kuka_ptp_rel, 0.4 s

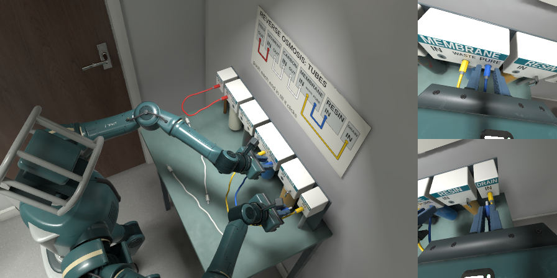R joints 122 50 -125 102 -122 45 70, 629 -267 242, 80 1 -60, 1 -100 -1, 12. L joints 102 -7 -109 57 -122 60 80, 682 -77 213, 81 0 -59, 0 -100 0, 27. Torso joints 398. Base. Camera 191 -608 1339, 25 52 -82, 90 -43 0

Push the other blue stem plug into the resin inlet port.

R: PTP_REL {A1 -1.87, A2 -4.75, A3 1.95, A4 0.35, A5 -2.01, A6 2.55, A7 5.20}
R: GRIP(0.0)
L: PTP_REL {A1 5.38, A2 5.82, A3 -0.38, A4 12.39, A5 0.43, A6 3.43, A7 5.22}
L: GRIP(31.0)
SET_torso({t1 0.9})
